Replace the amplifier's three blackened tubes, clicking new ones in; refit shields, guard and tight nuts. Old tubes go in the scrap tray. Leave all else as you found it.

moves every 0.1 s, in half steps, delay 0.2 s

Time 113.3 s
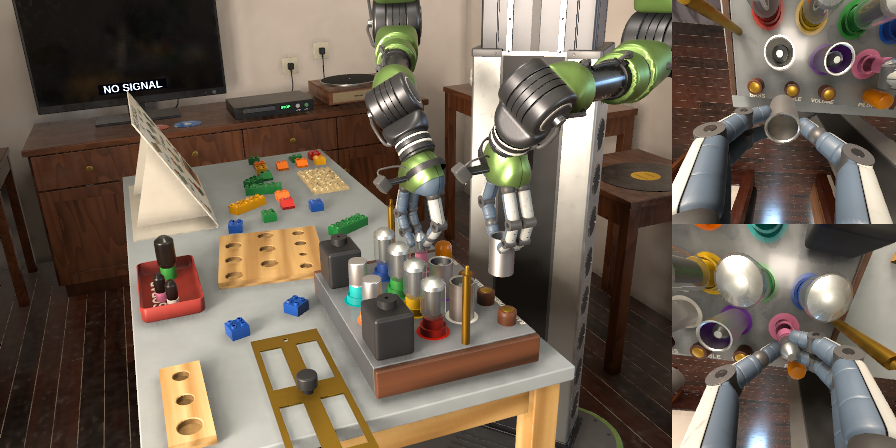C522 R530613505500600500448500585008t500490643i512514646m488516646e530533603 L557601478500600500471500596027t500523645i512479646m488478645e627539517

R502504500
R502510500t500527484m500470484
R501516498
R500520500
R500524500
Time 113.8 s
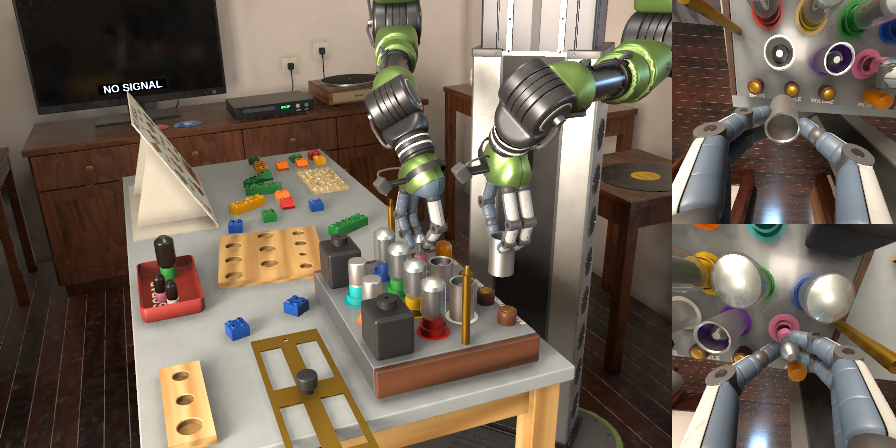C522 R530614505500600500448500585008t500490644i512514646m488516646e530534602 L557601478500600500471500596027t500523645i512479646m488478645e627540517

R500526502
R500526500
R500526502
R500526502
R501530504
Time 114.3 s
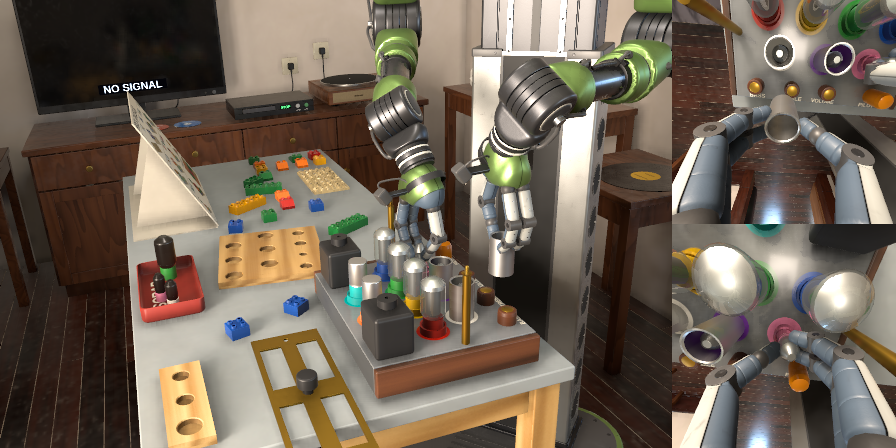C522 R530619505500600500448500585008t500490644i512514646m488516646e530534601 L557601478500600500471500596027t500523645i512479646m488478645e627539517

R499530504t500531480i500476488m500475488
hold
R499518506
R499508506
R501500504
